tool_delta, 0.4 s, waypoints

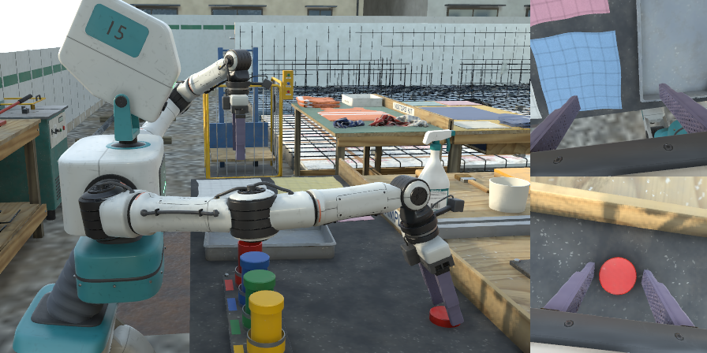R 363 529 1036, 36 93 4, 12 0 -99, 77. L -76 330 1621, 0 100 0, 12 0 -99, 128. Base. Camera 558, 0 24 97, 100 0 0

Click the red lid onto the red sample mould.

R499500508500500500497 B500500500
